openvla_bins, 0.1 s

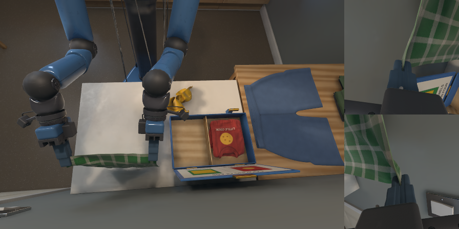R -311 138 514, 10 95 30, 10 29 -95, 2. L -59 128 537, -8 96 28, -10 -29 95, 2. Base. Camera 947, 7 -31 -95

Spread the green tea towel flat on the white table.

128 128 128 128 128 128 0 128 128 128 128 128 128 0 128 128 128
